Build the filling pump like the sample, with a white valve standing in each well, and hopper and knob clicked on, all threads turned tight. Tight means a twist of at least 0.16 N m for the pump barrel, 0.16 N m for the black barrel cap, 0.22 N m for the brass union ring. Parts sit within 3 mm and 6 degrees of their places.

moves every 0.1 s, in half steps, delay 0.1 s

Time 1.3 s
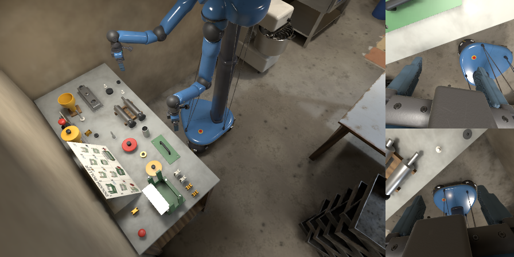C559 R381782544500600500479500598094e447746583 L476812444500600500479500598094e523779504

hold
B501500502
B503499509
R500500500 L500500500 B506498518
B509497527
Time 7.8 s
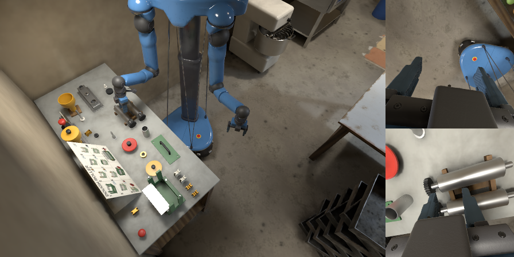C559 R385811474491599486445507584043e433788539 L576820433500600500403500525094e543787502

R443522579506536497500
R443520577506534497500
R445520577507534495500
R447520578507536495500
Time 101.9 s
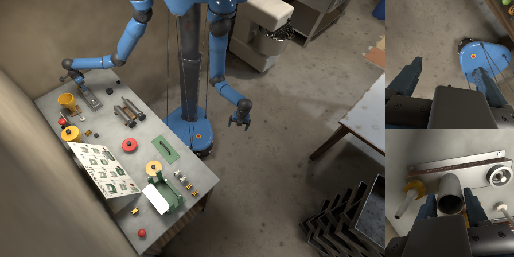C559 R304816520500600500569500428056e383756532 L576804433500600500403500525094e543771502

hold
R502486498
R500458498
R503444490502480498495
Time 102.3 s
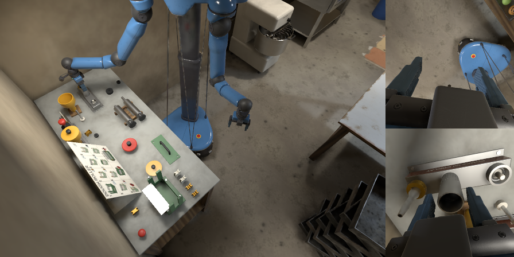C559 R305814520500600500568500427057e384756532 L575804433500600500403500525094e543771502

R506450474504446496500
R510464459507420495490
R511472443509406495500
R512476433510400497485
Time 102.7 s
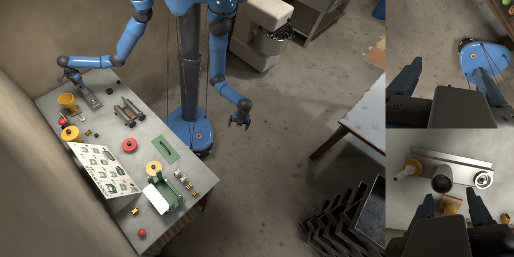C559 R306803511502600505597500474057e382754527 L576804433500600500403500525094e543771502

R512480431510398499500
R510488429510398501480
R507496426508396503500
R505504424508396505493
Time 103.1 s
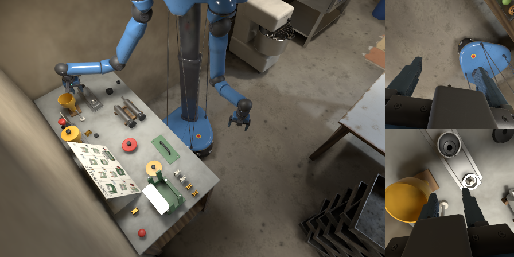C559 R309800495494599512586500551037e385754519 L576804433500600500403500525094e543771502

R499512424507398507500
R493520421505398509500
R489528419503396508500
R486528428501408508500
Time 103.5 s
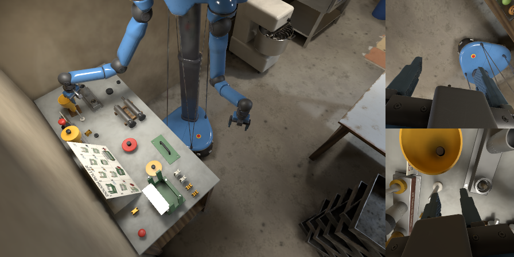C559 R307805477480598506524499597036e388755514 L576804433500600500403500525094e543771502

R485522444499428508500
R489514465497454506500
R495506488498480502500
hold
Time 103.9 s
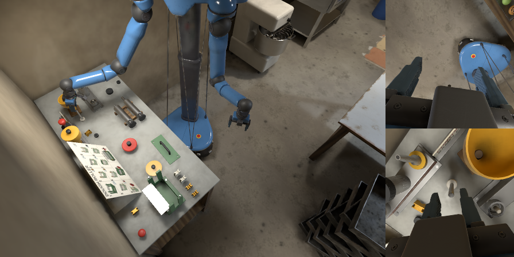C559 R305808469476597497487500599036e388754512 L576804433500600500403500525094e543771502

hold
hold
hold
R502522502500500500496
R502544502500500500492
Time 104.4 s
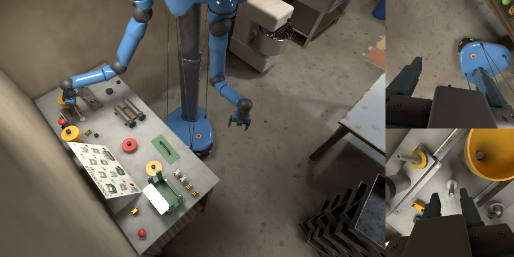C559 R305809469476597496487500599036e388754512 L576804433500600500403500525094e543771502

R502550502
R500546502
R500534502
R500520500
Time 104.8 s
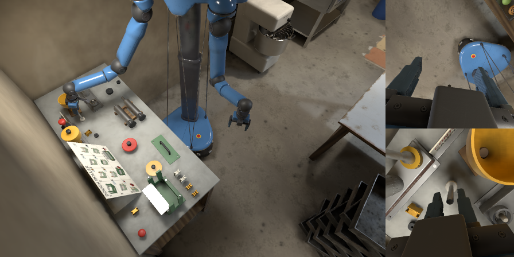C559 R305819469476597497487500599028e388754512 L576804433500600500403500525094e543771502

R500508500
hold
hold
R500500500500500500472
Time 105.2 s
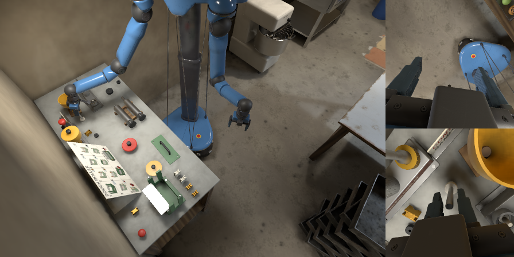C559 R305821469476597497487500599028e387754512 L576804433500600500403500525094e543771502

hold
hold
hold
hold
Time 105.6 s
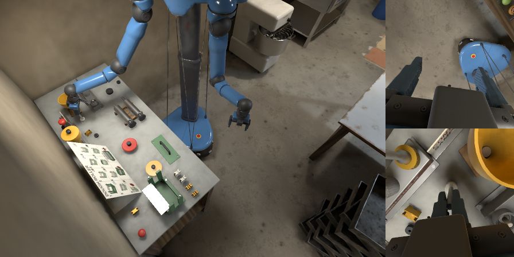C559 R305821469476597497487500599011e387754512 L576804433500600500403500525094e543771502

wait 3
R500488500
R502476504
R506454525
R508432547500502500500
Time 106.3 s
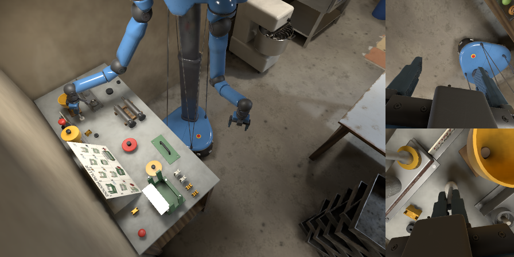C559 R305819470476597497487500599011e388754513 L575804433500600500403500525094e543771502

R510420563500504500500
R513418574500504500500
R509420577500506500500
R503422579502508498500
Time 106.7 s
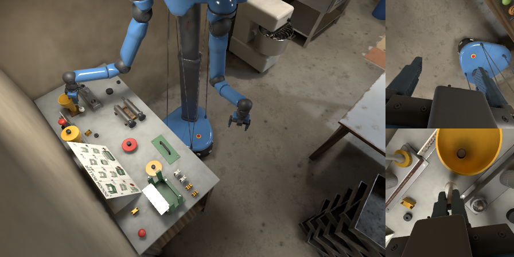C559 R308803482476597497489501599011e393759520 L576804433500600500403500525094e543771502

R495424582502508498500
R488430585500510500500
R484444593500512500500
R483462597502512500500
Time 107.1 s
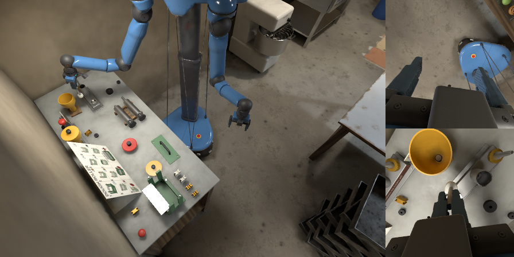C559 R307786500476597498495501600011e391759526 L576804433500600500403500525094e543771502

R488492585502512500500
R490514567500510500500
R495516538
hold
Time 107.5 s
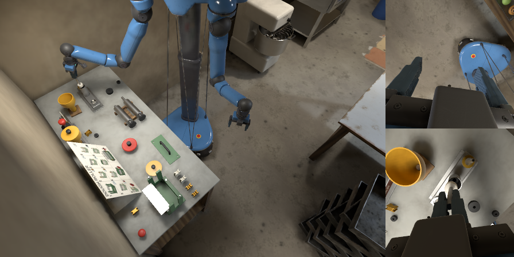C559 R304784520476597501504500600011e390760533 L576804433500600500403500525094e543771502

hold
hold
hold
hold
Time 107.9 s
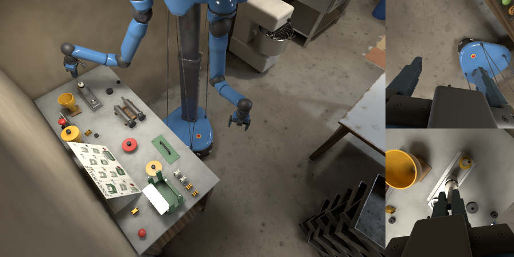C559 R304785520476597501504500600011e390760532 L576804433500600500403500525094e543771502

R500506500
R500514500
R500520500
R500524500
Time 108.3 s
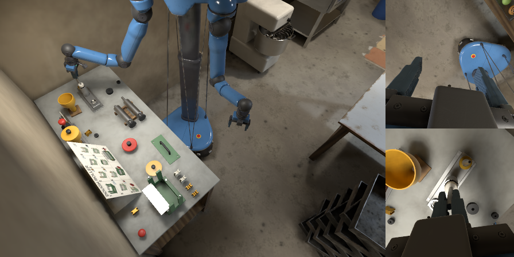C559 R304788520476597501504500600011e391760533 L576804433500600500403500525094e543771502

R500536500
R502548500
R500558500
R500564500
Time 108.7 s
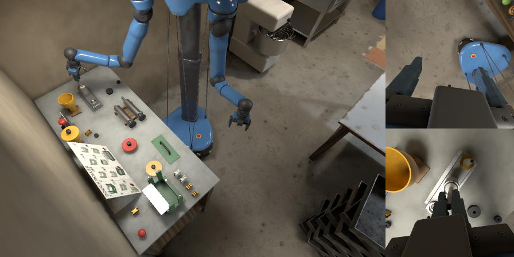C559 R304796520475597501504500600011e393762533 L576804433500600500403500525094e543770502

R500564500
R500562500
R500548500
R500532500
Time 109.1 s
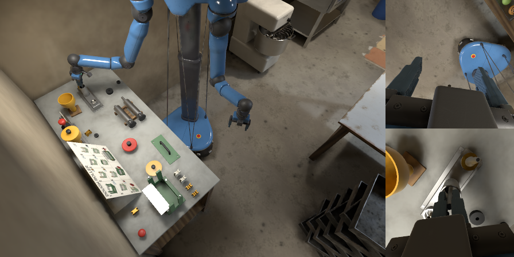C559 R304806520476597501504500600011e395762533 L576804433500600500403500525094e543771502

R500520500
hold
hold
hold
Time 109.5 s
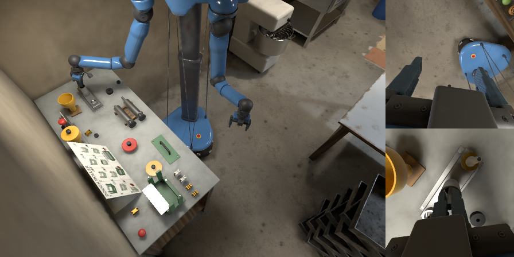C559 R304807520475597501504500600011e395763533 L576804433500600500403500525094e543770502

R500508500
R500500502500500498514
R500498502
hold
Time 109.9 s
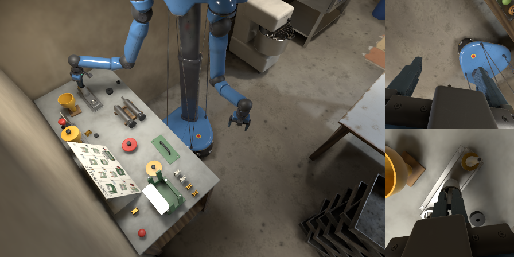C559 R304807520476597501504500600011e396763533 L575804433500600500403500525094e543771502

hold
R502494500 L502500500
R500478500
R500462500
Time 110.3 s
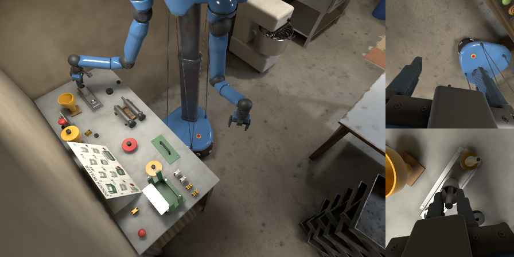C559 R304806520476597501504500600025e395763533 L576804433500600500403500525094e543771502

R500454500
R502458500500500500513
R514480503500490496500
R527510508501480492527
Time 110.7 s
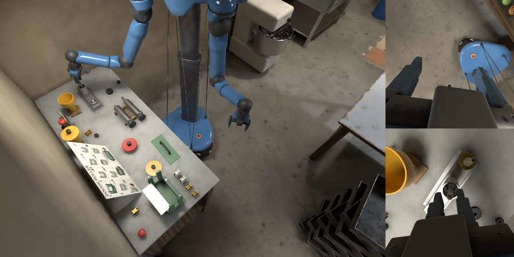C559 R304797520476597501503500600025e394762533 L576804433500600500403500525094e543771502

R543540518499474490500
R556560525501470488540
R566570528503468488500
R570574530503468488521
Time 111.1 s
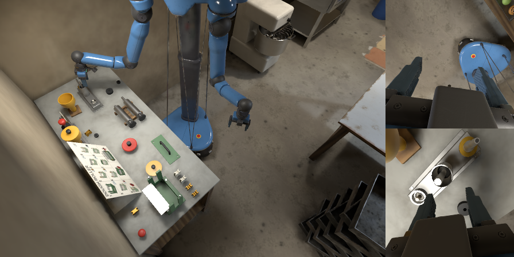C559 R317809525486599497479500598066e403766536 L576804433500600500403500525094e543771502

R572574531503470488500
R574572531503470488500
R574572531505470488500
R570572528505474488500
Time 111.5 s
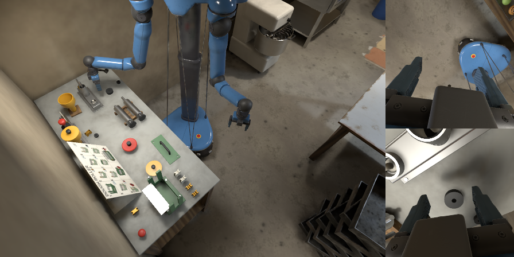C559 R331823531494600497459500591076e412769539 L576804433500600500403500525094e543771502

R554558521505480492500
R535540515505486494500
R517520508
hold
